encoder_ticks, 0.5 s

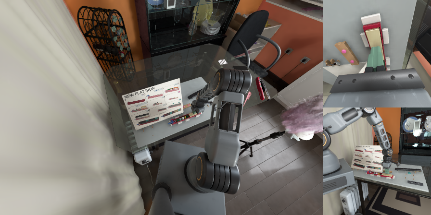R joints -1 52 104 2 24 -125, 493 9 59, -2 1 -100, -82 -57 1, 0. Torso joints 565. Base. Head 12 58. Camera 7 181 828, 52 11 -85, 21 -98 0
2039,2643,3235,2069,2325,622,0,565,0,0,2048,2184,2708

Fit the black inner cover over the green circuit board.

2112,2659,3094,2052,2447,564,40,565,0,0,2048,2184,2708
